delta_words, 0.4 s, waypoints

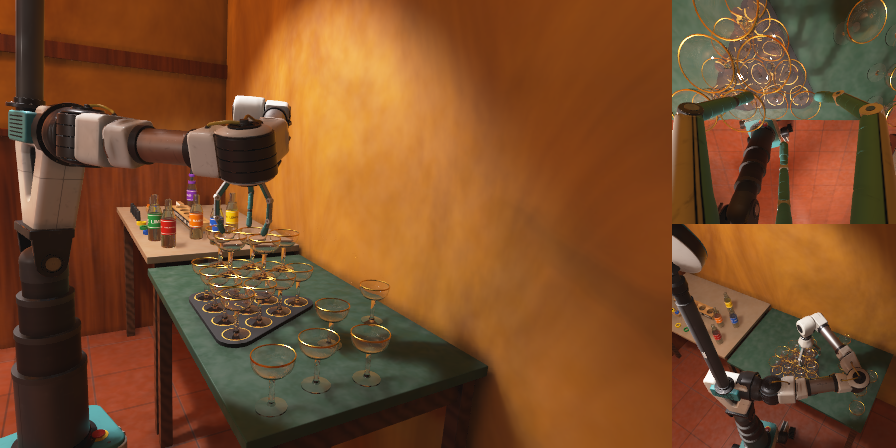R -218 259 1124, 0 100 0, 2 0 -100, 103, tips 0 -58 199, 50 29 199, -50 29 199. Base. Camera 534, 1 20 98, 100 -7 0

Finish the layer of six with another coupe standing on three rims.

R right 103 down 35 near 128 tipaway 0 open 1t500500500i500500500m499500500 B500500500
